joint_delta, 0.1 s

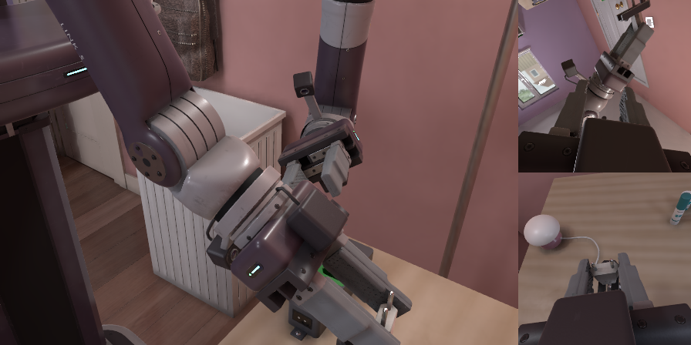R joints -29 39 43 74 21 -34 -10, 598 52 204, 81 21 -54, 25 -97 0, 34. L joints 30 69 23 91 -92 -95 144, 449 156 212, 46 -88 9, 72 43 54, 42. Torso joints 785. Camera 695 -204 506, -56 63 -53, 75 66 0

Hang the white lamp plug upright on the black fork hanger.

R500500501500500499500526 L500500500500500500501500
